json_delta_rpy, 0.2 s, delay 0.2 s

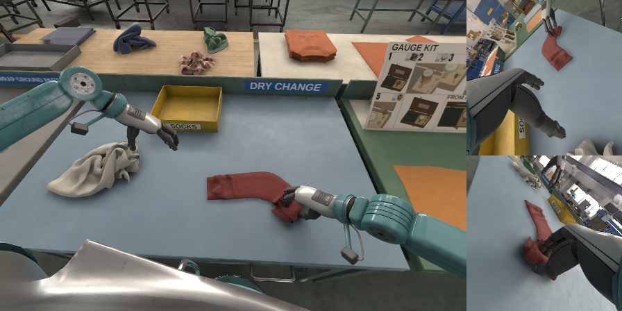R 373 -94 870, 9 17 -98, 47 86 19, 29, tips 15 24 125, 21 68 125, 4 68 125. L 414 340 961, -3 8 -100, -38 92 8, 96, tips 15 12 123, 21 -106 124, 4 -106 125. Base. Head 15 53. Camera 126 20 1395, 58 16 -80, 26 -97 0

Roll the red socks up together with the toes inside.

{"right": {"position": {"x": 1.3, "y": 1.9, "z": -0.5}, "grip": 0.13, "thumb": {"thumb_x": 0.0, "thumb_y": 2.9, "thumb_z": 0.0}, "index": {"index_x": 0.0, "index_y": -3.9, "index_z": 0.1}, "middle": {"middle_x": 0.0, "middle_y": -3.5, "middle_z": 0.0}}}
